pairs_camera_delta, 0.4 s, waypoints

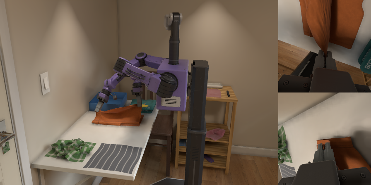R -295 127 1802, -42 90 -14, 18 23 96, 6. L 5 87 1796, 12 99 1, 20 -4 98, 8. Base. Camera 1526, 0 -95 -31

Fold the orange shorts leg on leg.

R: position x=+1 y=+5 z=+8 rotation rx=-1.6 ry=-0.1 rz=+0.0 grip=+1 | L: position x=+2 y=+9 z=+15 rotation rx=-0.7 ry=-0.1 rz=+0.3 grip=-1 | base forward=+0 left=+0 turn_left=+0.0
